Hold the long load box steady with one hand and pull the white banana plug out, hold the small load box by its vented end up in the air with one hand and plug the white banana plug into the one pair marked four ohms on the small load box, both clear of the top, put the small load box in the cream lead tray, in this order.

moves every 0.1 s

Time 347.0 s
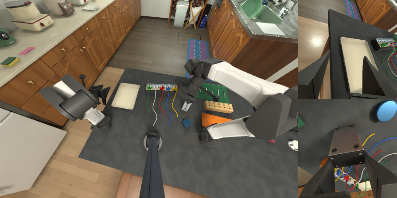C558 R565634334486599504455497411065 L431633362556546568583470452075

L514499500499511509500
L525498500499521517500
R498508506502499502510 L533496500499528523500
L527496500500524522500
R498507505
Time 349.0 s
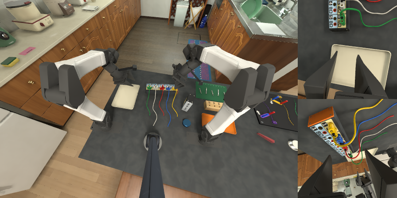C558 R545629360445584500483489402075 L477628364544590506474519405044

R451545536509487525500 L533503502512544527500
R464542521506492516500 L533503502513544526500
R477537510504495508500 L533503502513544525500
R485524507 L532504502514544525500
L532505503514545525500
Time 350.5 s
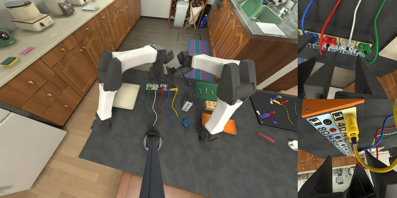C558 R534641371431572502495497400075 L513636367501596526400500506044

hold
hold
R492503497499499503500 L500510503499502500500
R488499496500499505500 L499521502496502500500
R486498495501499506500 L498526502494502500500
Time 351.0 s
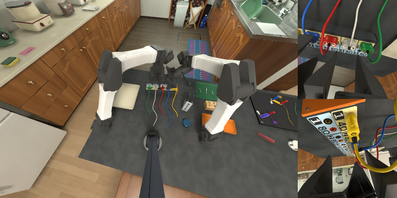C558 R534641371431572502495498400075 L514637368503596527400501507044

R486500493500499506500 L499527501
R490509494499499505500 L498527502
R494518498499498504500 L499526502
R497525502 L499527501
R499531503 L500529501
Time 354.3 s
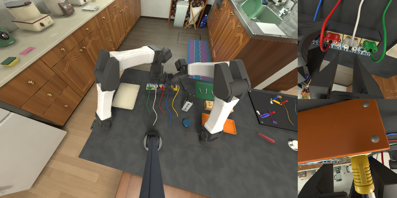C558 R531655370427568500496496400070 L516633371512594532401510509034

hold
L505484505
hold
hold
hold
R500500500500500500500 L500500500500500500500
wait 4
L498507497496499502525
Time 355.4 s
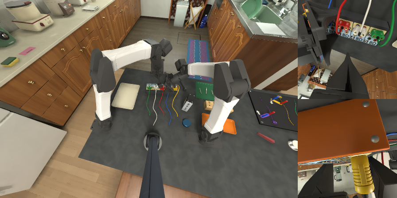C558 R531653371426567501496498400070 L518626373518591537402516509000

L497515493492498504532
L494523490488498507500
L491531488484497510509
L490535487483497512500
L488533487483497512500
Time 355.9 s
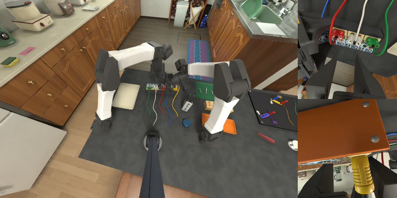C558 R531653371426567501496498400070 L516634370510596527401508507040

L488526489486497510500
L490517491489497507500
hold
L497505497495497502503
hold
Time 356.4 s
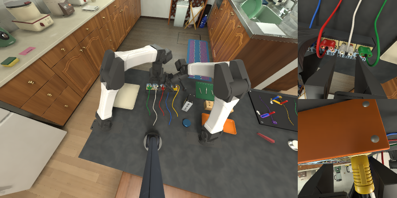C558 R531653371426567501496498400070 L513639367502598518400501506043

L500503500497498501500
hold
hold
L499513501498500502500
L498522500499502503500
L498529500500503503500
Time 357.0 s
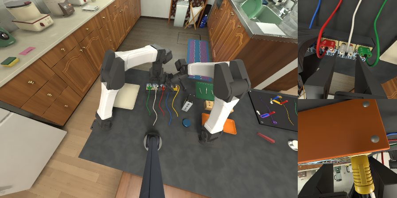C558 R531653371426567501496498400070 L513639367502598517400501506043

L499534499
L499533500501503503500
L501527503
hold
hold
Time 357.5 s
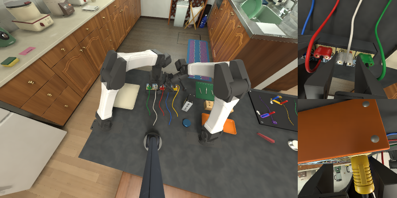C558 R531653371426567501496498400070 L513646366501598517400500507043

hold
hold
L499511501
L499503501500501500500
L500494501501501498495
L501492501501501497500
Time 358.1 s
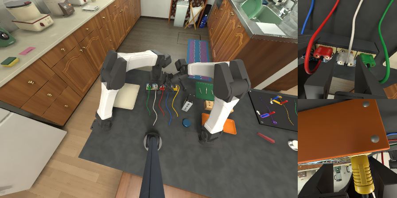C558 R531653371426567501496498400070 L513646367502598518400501507038

hold
hold
L502493500502501497462
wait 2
L499493500
R504509495498500497500 L500493500
R508523488494501494500 L503491499501500499500
R514539480490501490500 L507488499
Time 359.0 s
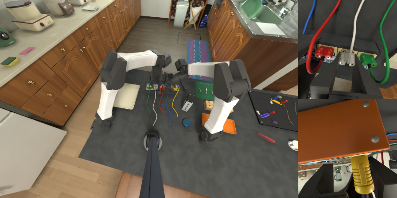C558 R531653371426567501496498400070 L514646367503598518400502507031

R519550473487501486500 L509480500502499497500
R524559466484502483500 L511472501504499495500
R528566461482502480500 L513465502505499493500
R531571456479502478500 L514461503506499491500
R534576451477502476500 L515459504507500490500
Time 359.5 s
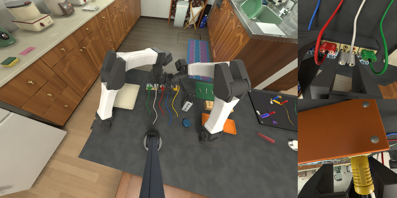C558 R531654370427568501496497400070 L515641368505598520400503507031

R537580448476502474500 L513458504507500490500
R539581446475502473500 L511458502507500490500
R540582445475501472500 L509460501506500491500
R541583445 L507463499505500492500
R541580445475501472500 L506466498504500492500
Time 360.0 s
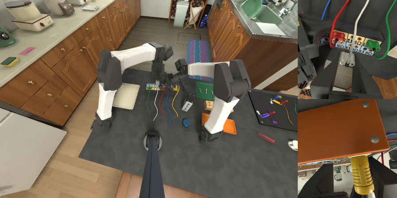C558 R531655370427568500496496400070 L518633370512596526401510507031

L505471497
hold
hold
L504482497502500496500
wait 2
R533570456480501477500
R527560465484501482500
R520550474488501486500
R514543481490501490500
R507533489494500494500
R502525493496500497510
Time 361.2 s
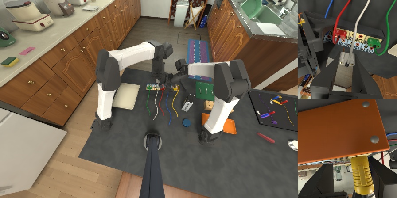C558 R531654371426568501496498400070 L518631370513595527401512507031

R501524495497500498500
hold
R503521496
R504517496
R506504495498500497500
R508487495499499497500
R509472495
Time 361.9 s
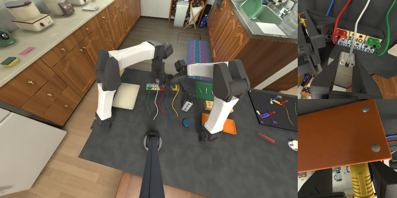C558 R531654371426567501496497400075 L518631369513595527401512507031

R512458495499500497500
R519448496496505494500
R528442496494511491500
R538445494489521485500
R546454489484530480500
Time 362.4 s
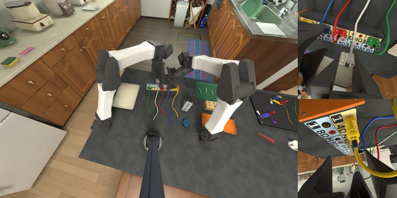C558 R536640371430571503489493401075 L518631369513595527401512507031

R550461483480537477500
R551464478479543475500
R548461475480546475500
R545458474484549476500
R540455471487551478500
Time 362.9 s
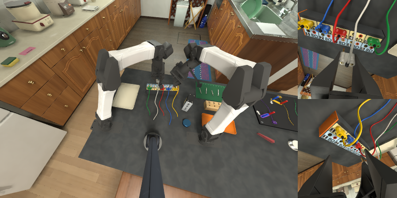C558 R548631366450586510451481415075 L518631369514595527401512507031

R537455468490552479500
R536460463492553479500
R536466459493554480500
R535469457496555481500
R534472457500555483500
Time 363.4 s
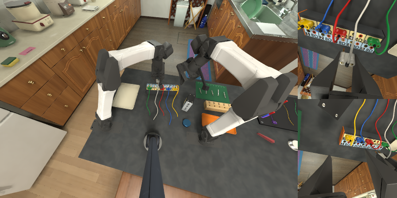C558 R560618355480595523409491459075 L518631369514595527401512507031

R531479460506556486500
R527489463511556489500
R523501463514556491500
R519512465516555493500
R514523472518550494500
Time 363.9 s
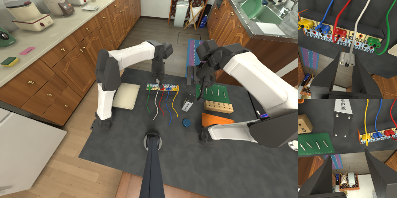C558 R567616340508593536401503513075 L518631369514595527401512507031

R510529482518544496500
R506527493515533497500
R504520502512524498500
R503511508
hold
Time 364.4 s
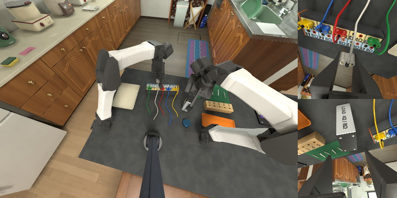C558 R569624335523588540410504543075 L518631369514595527401512507031

hold
hold
R501505502503502499500
R500511501
R500518501
